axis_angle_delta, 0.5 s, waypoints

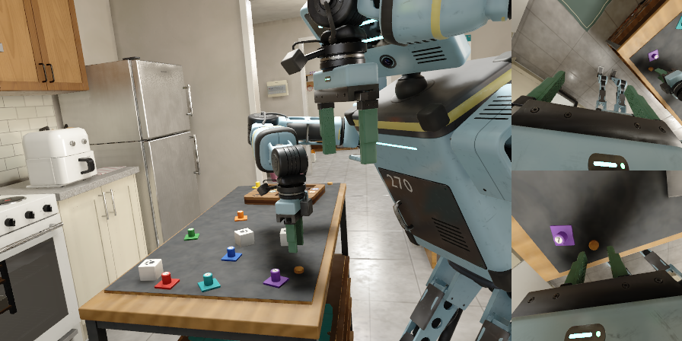R 402 -59 920, 0 0 -100, -63 -78 1, 38. L 421 264 1188, 0 0 -100, 0 -100 0, 110. Base. Camera 691 778 1275, -23 -96 -18, -96 25 -10

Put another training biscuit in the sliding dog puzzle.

right position: -0.1 0.9 -0.7; rotation: 0.99 -0.17 -0.01 0.3
left position: 0.0 -0.1 -0.1
